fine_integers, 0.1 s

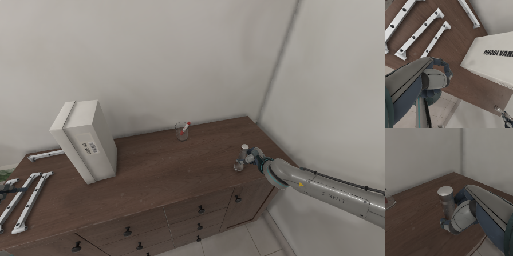R 614 -109 91, 29 65 -71, 92 -40 0, 12, tips 15 24 122, 16 69 123, 7 33 72, -8 28 65, -17 31 57. L 246 622 176, 44 -86 -24, -27 -38 88, 0, tips 33 -78 94, 29 -110 116, 5 -28 74, -8 -26 69, -19 -29 64. Camera 134 18 625, 76 16 -63, 21 -98 0
61398,-10887,9150,-21523,-14068,-8953,1237,1520,2355,12184,1551,6911,12270,679,3273,7160,-808,2766,6549,-1697,3090,5702,24576,62182,17572,18596,422,6338,0,3271,-7825,9444,2905,-11006,11567,519,-2850,7386,-778,-2621,6867,-1892,-2875,6434

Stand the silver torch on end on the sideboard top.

61369,-10896,9163,-21529,-14078,-8944,3014,1528,1390,12190,1569,8312,12265,679,3476,8062,-798,2972,7336,-1749,3136,6442,24569,62178,17598,18596,415,6340,20,3249,-7837,9437,2908,-10989,11574,516,-2848,7373,-798,-2618,6864,-1790,-2878,6477
